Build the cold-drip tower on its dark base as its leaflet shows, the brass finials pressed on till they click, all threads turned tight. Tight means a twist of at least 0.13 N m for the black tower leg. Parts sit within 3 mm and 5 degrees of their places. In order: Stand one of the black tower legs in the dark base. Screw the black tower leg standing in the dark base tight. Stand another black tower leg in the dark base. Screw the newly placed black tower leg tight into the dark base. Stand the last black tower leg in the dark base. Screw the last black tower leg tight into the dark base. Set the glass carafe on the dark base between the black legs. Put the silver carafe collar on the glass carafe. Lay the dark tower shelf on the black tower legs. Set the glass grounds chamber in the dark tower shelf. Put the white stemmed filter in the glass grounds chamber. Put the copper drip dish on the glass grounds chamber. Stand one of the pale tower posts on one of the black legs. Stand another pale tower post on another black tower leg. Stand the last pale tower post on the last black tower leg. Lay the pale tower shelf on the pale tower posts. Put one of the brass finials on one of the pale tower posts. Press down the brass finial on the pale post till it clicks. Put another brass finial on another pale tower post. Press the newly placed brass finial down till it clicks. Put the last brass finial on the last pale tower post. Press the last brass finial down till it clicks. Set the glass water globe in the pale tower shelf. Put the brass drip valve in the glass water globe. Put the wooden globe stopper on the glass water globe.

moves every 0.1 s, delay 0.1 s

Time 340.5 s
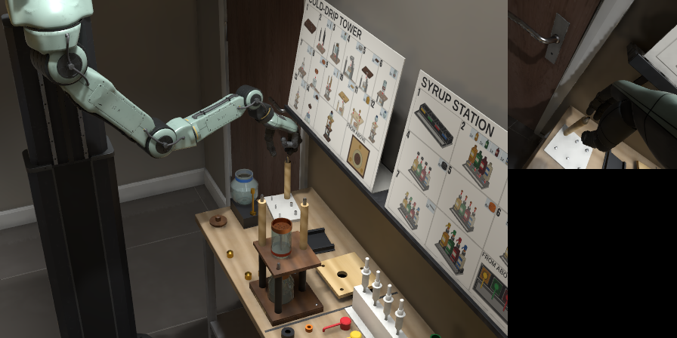C532 R520823797499600499593501538035t519529649i531583650m508583650r487548580e426770730

R509503500
hold
hold
hold
hold
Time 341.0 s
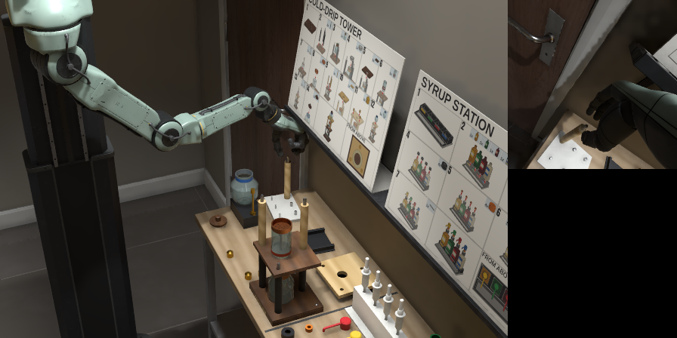C532 R525825799500600500593500538035t519529649i531583650m508583650r487548580e430767732

hold
hold
R501506501
R501512501
R501515501
R501517500
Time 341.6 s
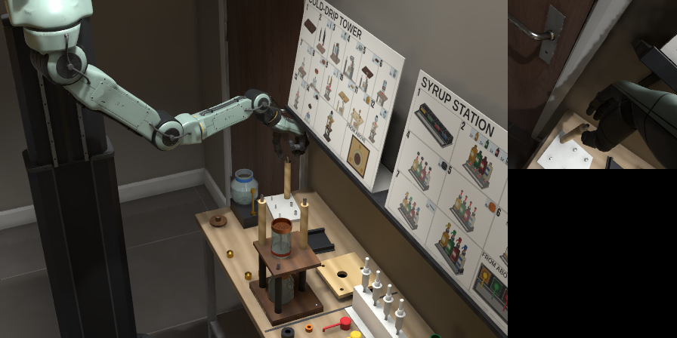C532 R525827799500600500593500538035t519529649i531583650m508583650r487548580e430766732

R500517500
R500516500
R499514500
R499511500
R499506500
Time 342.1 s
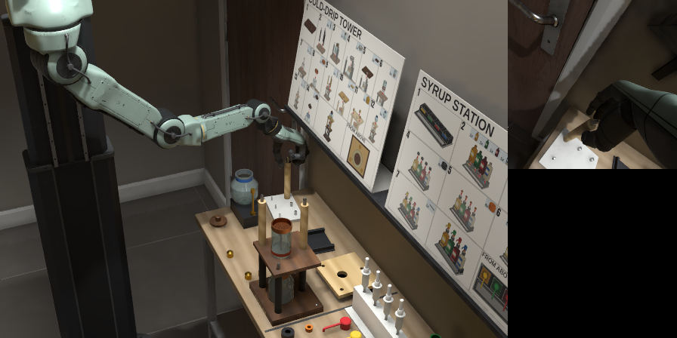C532 R526836799500600500593500538035t519529649i531583650m508583650r487548580e431765733

R500501500
hold
hold
Rt500505500i500495500m500497500
Rt500506500i500493500m500495500
Rt500506500i500493500m500495500
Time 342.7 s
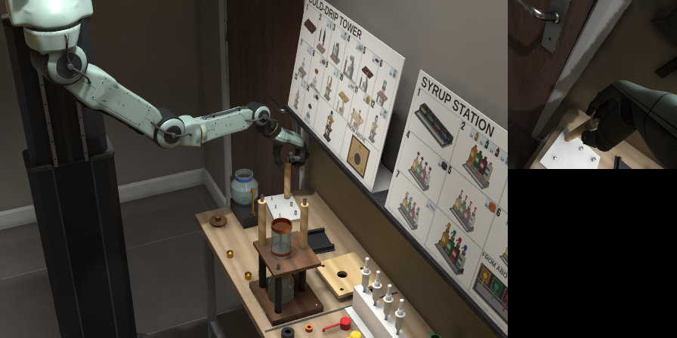C532 R525838799500600500593500538031t519531649i531581650m508582650r487548580e431765733

Rt500505500i499493500m500495500
Rt500505500i500493500m500495500
Rt500505500i500493500m500495500
Rt500502500i500493499m500495500
Rt501500500i499498499m500495500
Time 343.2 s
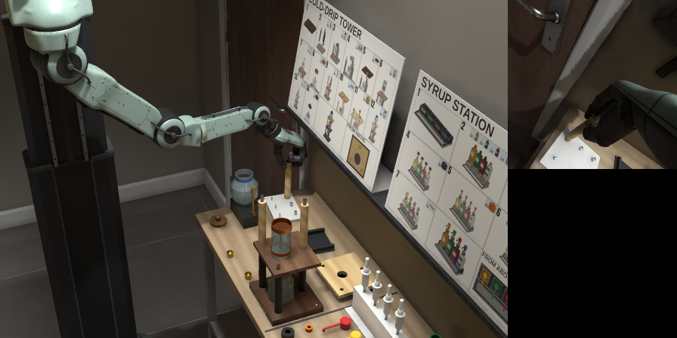C532 R525838799500600500593500538016t519538649i531572651m508574650r487548580e431765733

Rm500495500
Rt501503499i499498499m500499500
Rt500510498i499494499m500499499r500500499
Rt500515496i499492498m500497498r500500496
hold
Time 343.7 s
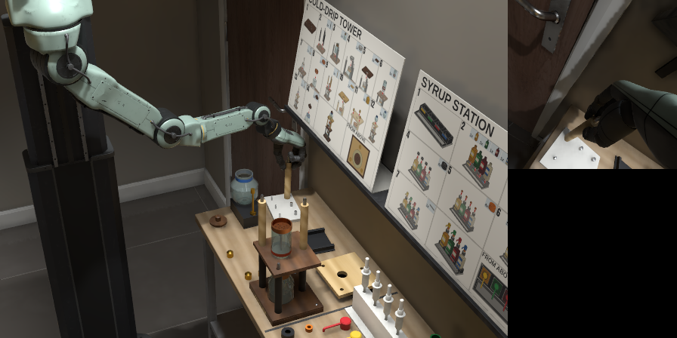C532 R525838799500600500593500538014t519538649i531570651m508571650r487548579e431765733

Rt502513496i499492497m499495497r500500496
Rt502513496m499494497r500500497
Rr500500497
Rr500500497
R500495500t502513497r500501497
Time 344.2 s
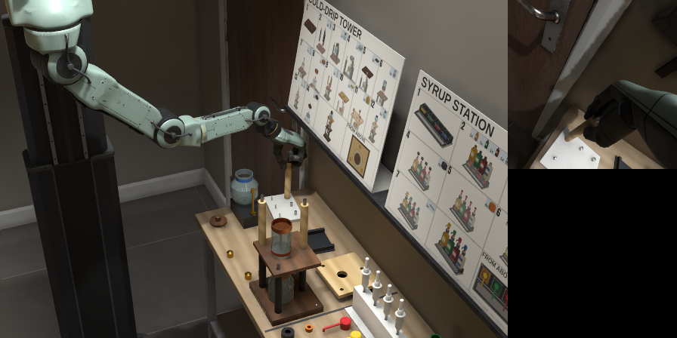C532 R525838799500600500593500538012t518539649i531570650m508571649r487548573e431765733

R500487500
R499481497r500501497
R497479493500501500500
R493479486t502514496i498492497m500495498r500501497
R488481476500502501500t502515496i498491497m500494498
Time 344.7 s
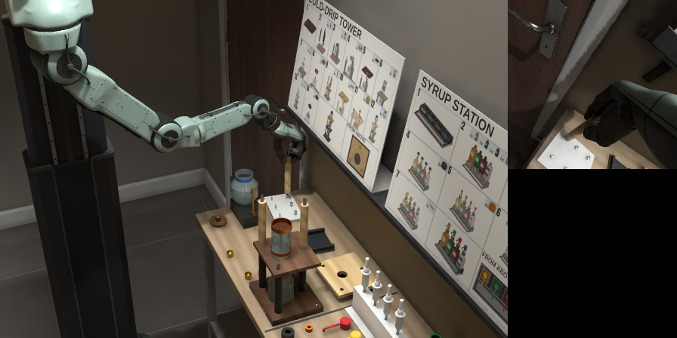C532 R525829797501600500593499537012t518539649i531570650m508571649r487550569e429767731

R485482468500503501500t503517495i498490497r500502499
R482482462500503500500m500493497
R480483458499503500500
R479483456499502501500
R478482455499502501500
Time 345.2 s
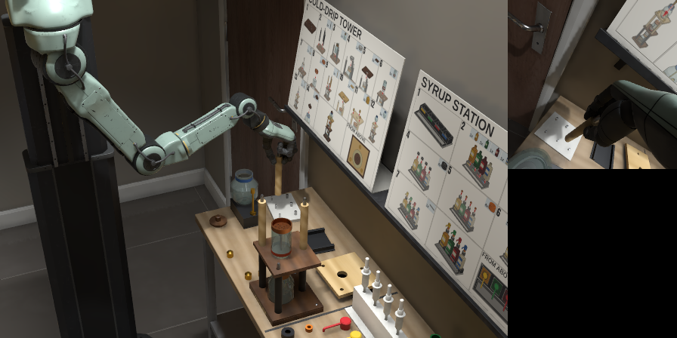C532 R515819777501600501595499532012t518539649i532569651m508571649r487552568e418779719

R478483455499502501500
R478484454499502501500
R478484454499502501500
R479484454
R479484453499501501500
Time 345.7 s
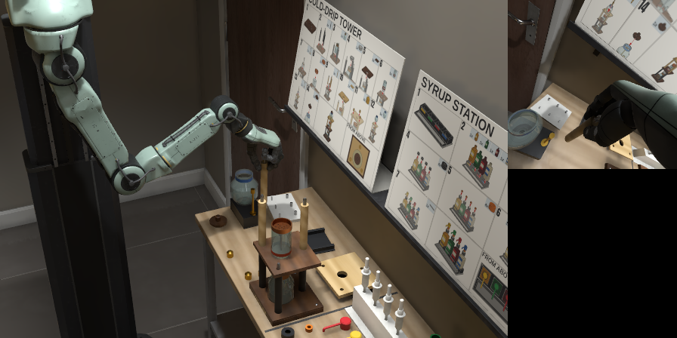C532 R503810752501600500596499528012t518539649i532569651m508571649r487552568e405787706

R480484453
R480484453500501502500
R481484452
R482484452499501501500
R483485452
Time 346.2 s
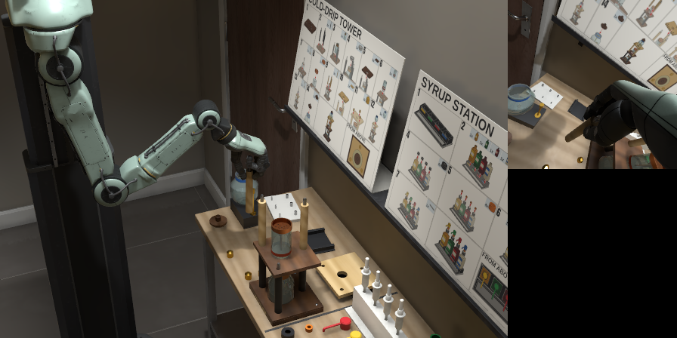C532 R492801726500600501596499527012t518539649i532569651m508571649r487552568e395790696

R484485451
R487484451
R489484450499499501500
R492485449
R496486448
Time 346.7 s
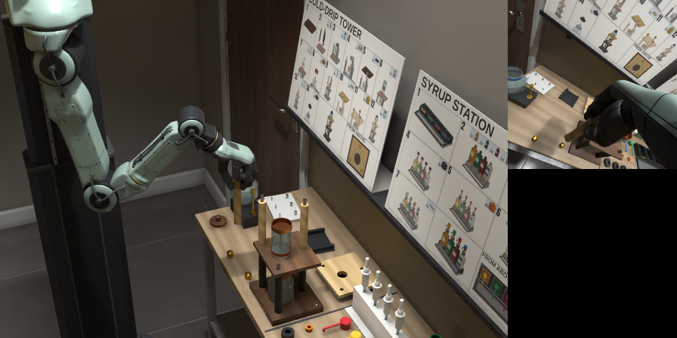C532 R484792699501600501596499527012t518539649i532569651m508571649r487552568e391791691

R501486448
R509487449
R516489450
R524492453499502501500
R532494458499503500500
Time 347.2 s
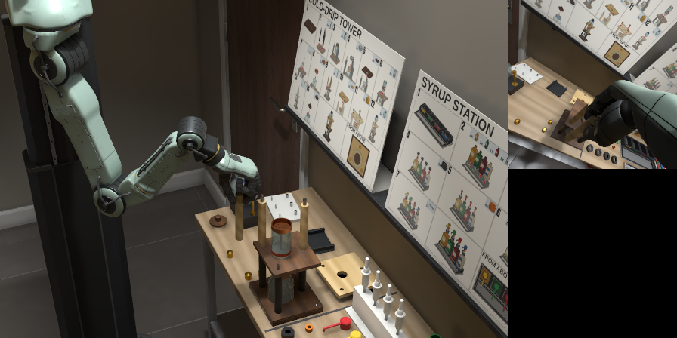C532 R488785671500600501596500527012t518539649i532569651m508571649r487552568e402788681

R538498465499504500500
R541501470499505500500
R538504478499505499500
R532506485499504499500
R523506491499503499500
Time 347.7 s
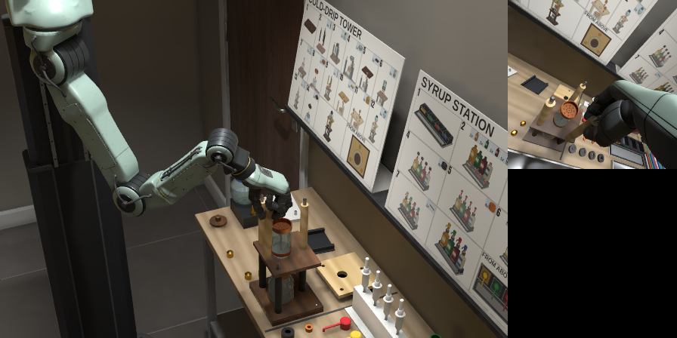C532 R509786654499600500598501520012t518539649i532569651m508571649r487552568e417781672

R514506495
hold
R501501500500501499500
R500500500500501499500t503514496m500495498
Rt503512497i498491497m500496499
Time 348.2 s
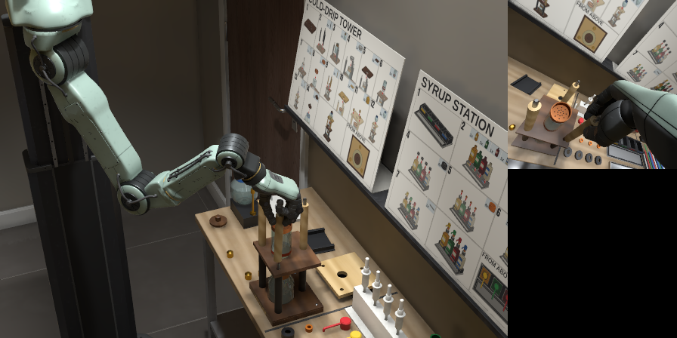C532 R514788652500600500598500517012t518539649i532569651m508571649r487552568e421779671

hold
hold
hold
R500501501
R501503502
R502504503t503514496i497491497m500495498
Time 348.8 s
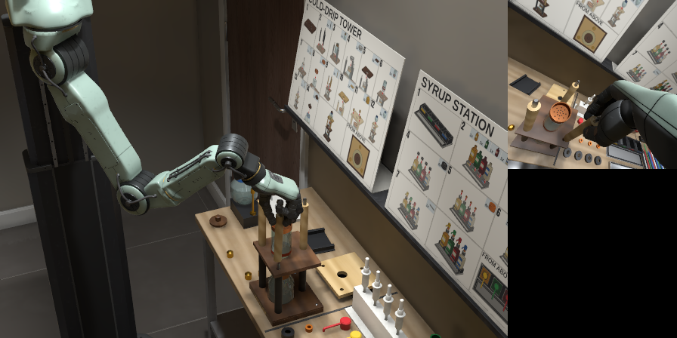C532 R514788652500600500599500517012t519539649i532569651m508571650r487552568e420779671

R501505502
R500505501
R500505500t503515496i498490497
R500505500
R500505500i498489496m499494497
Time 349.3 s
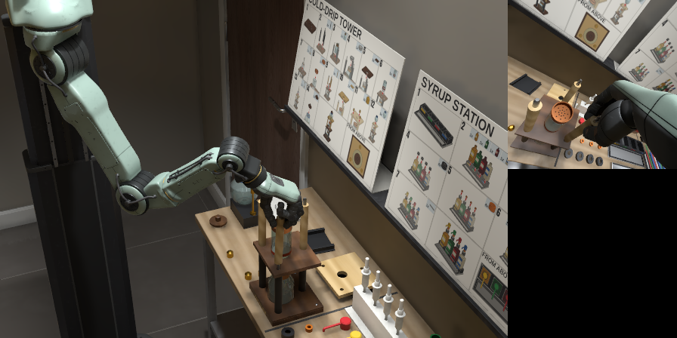C532 R514791653500600500598500517013t519539649i531570651m508571650r487552568e419780672

R500505500t502516495
R499505499
R498505499
R498505499t503517495
R499505499
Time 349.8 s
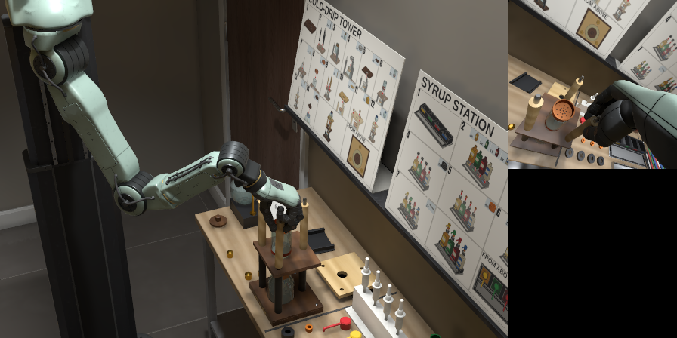C532 R514794653500600500599500517012t518539649i531569650m508570649r487552568e418781672

R499505499
R499504500
R499501500
hold
hold
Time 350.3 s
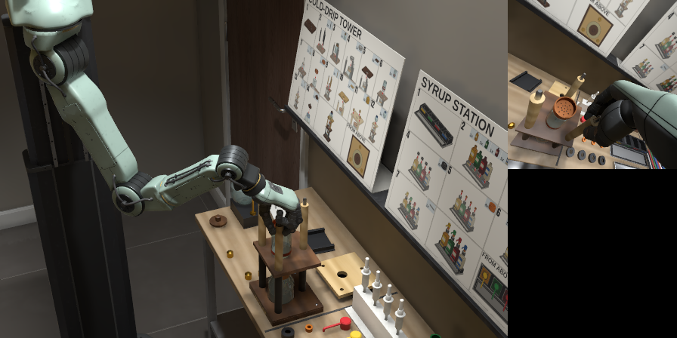C532 R514796653500600500599500517012t518539649i531569650m508570649r487552568e417782673

hold
R500500500t502511497i498493498m500496499
Rt500503500i500498500m500499500
Rt500499500i500501500m500501500
hold
Rt500500499i500501499m500501499
Rt500500499i500501500m500501500
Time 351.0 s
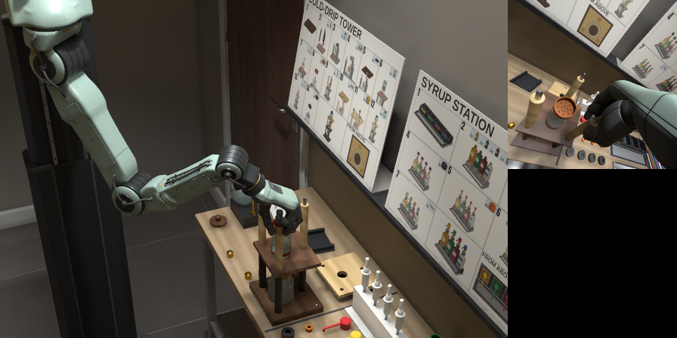C532 R514796652500600500599500517016t518536649i531571651m508572650r487552568e417782673

Rt500497500i500504500m500504500
Rt501493500i500510500m500509500r500498504
Ri499510499r500497507
Rt501497499i499506499m500505500r500497508
Rt501501500r500499507
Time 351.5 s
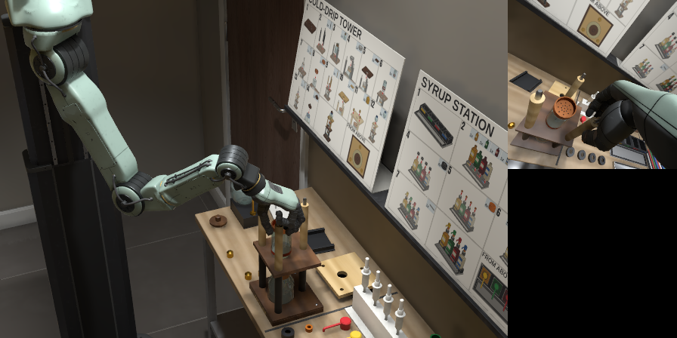C532 R514796652500600500599500517031t519530649i531580650m508580649r487549573e417782673

Rr500500505
hold
Rr500500502
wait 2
R500494500
R500486500
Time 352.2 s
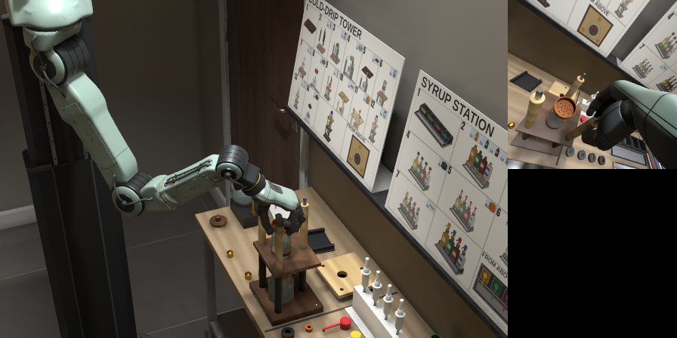C532 R514796652500600500599500517030t520532649i530581650m508581649r487549580e417782673

R500479500
R500474500
R500473500
R500477500
R500483500
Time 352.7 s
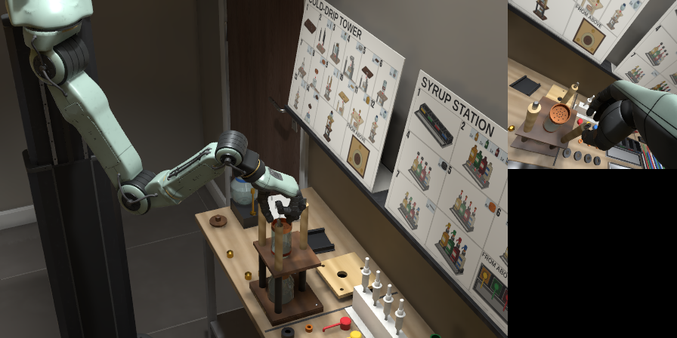C532 R514785652500600500599500517030t520532649i530581650m508581649r487549580e422779670

R500490500
R500495500
hold
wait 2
Rt500495501i500506502m500495498
Rt499482502i497520503m499481484
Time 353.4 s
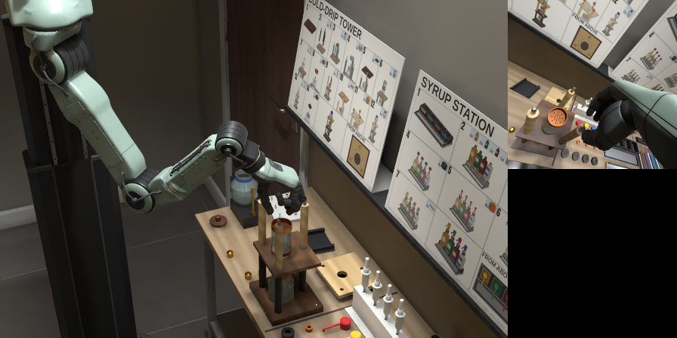C532 R514779653500600500599500517030t520532649i530581650m508581649r487549580e424777669

Rt500470502i494531502m499473463
Rt500462498i491535498m500478448
Rt501472496m501491459
Rt501483496i495513496m501499481
Rt500493498m501500494
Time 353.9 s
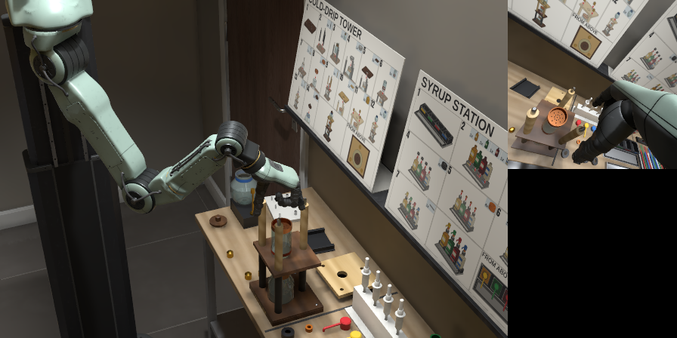C532 R514779653500600500599500517073t519494649i522620650m507552597r487549580e424777669

Rm500500496
hold
Rm500500498
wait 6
R500499501t500503501i499501500
R499498508500503500500t500509501i499497500
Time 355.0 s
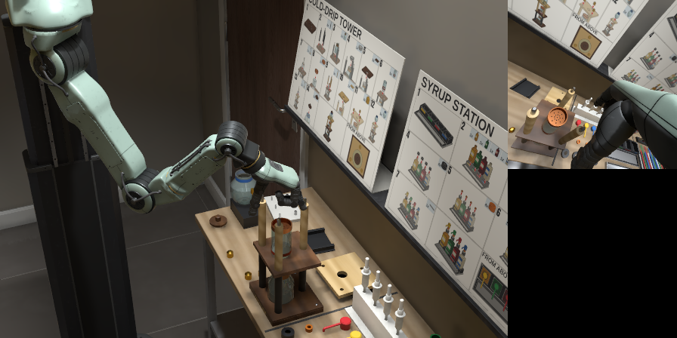C532 R514779653500600500599500517081t519487647i520620650m508552590r487549580e424777669

R497498517500506500500t500512501i499494500
R496497529500510500500t500513501i500491500
R496496539501513500500t500512500i500490500
R497496545501515500500t500511500i500490500
R498496546501516500500t500505500i500496500
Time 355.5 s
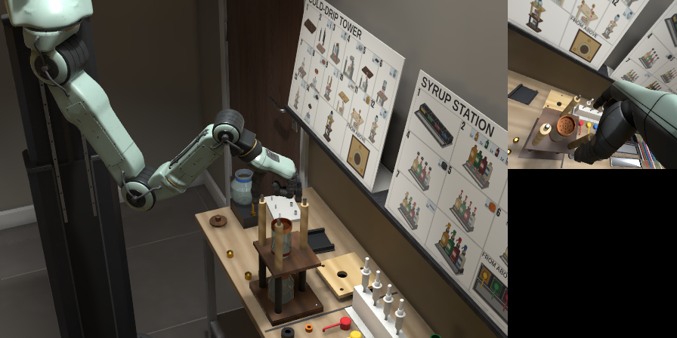C532 R512778665500600501600500503061t519502649i519611650m508552590r487549580e422780677

R499498546502516500500t500504500i500496500
R501499545503516500500i500499500
R503500544503516500500t500507500i500493500m500500498r500500498
R505501543503516499500t500501500i500499500m500501500r499500500
R509504541504516499500t500503500i500497500m500500499r499500500
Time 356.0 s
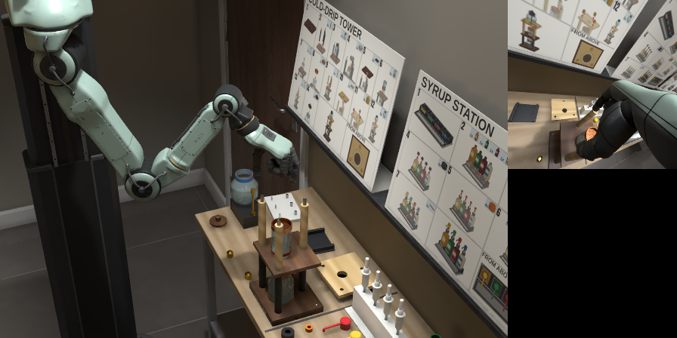C532 R512777690501600505596500471049t519510649i519604650m508552589r487549579e421781691

R513507538504515498500t500498500i500501500m500500501r500500501
R518510533505514497500
R523513527506513496500
R525515517506510496500
R523515508505507496500
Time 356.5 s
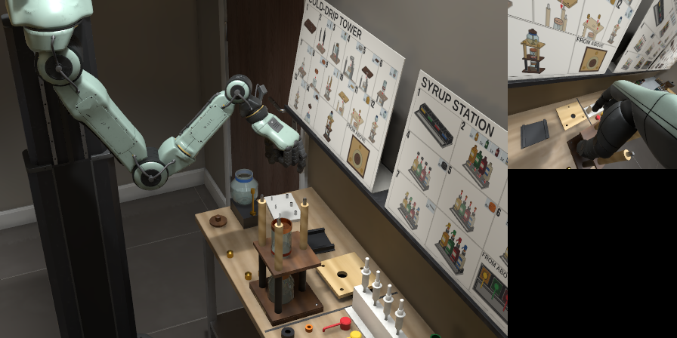C532 R521781710508599512584500445048t520510649i519602650m508552589r487549580e424779702

R518511502504504497500
R512507499503502497500
R505503498
hold
hold
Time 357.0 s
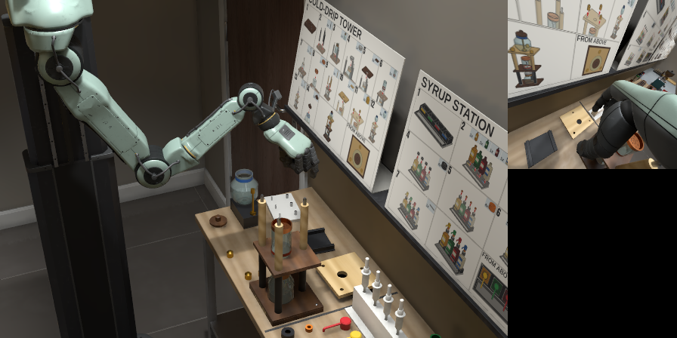C532 R530787712513598518579500439048t520510649i519602650m508553589r487549580e425779702

R500500500
hold
R500504500e500503500
R500509500e500509500
R500515500e501516500
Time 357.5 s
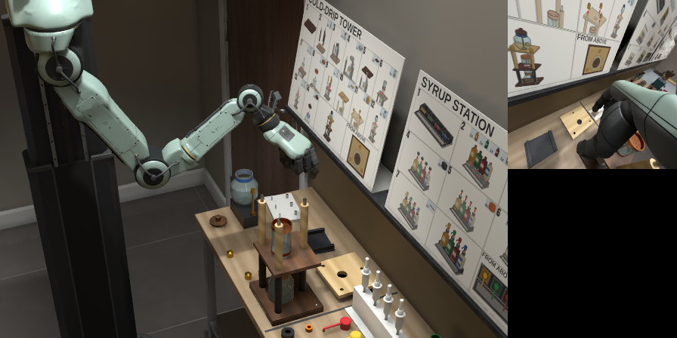C532 R530788712514597518579500439048t520510649i519602650m508553589r487549580e425779702

R500520500e500520500
R500525500e498522499
R500525499e498522499
R499521499e500521499
R499520500e500521500
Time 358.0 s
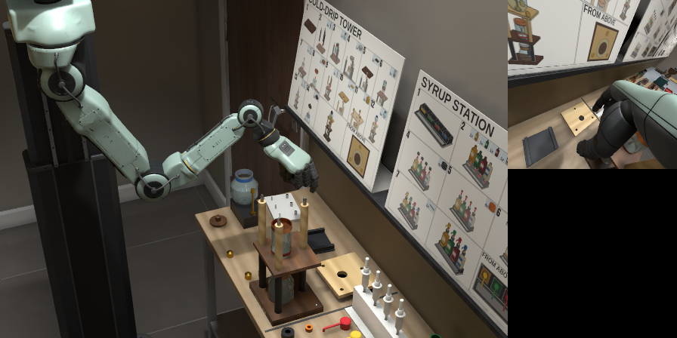C532 R530801712514597518579500439048t520510649i519602650m508553589r487549580e424790702

R500521501e500521500
R500521500e500520500
R500520500e500519500
R500519500e500519500
R500518500e501519500
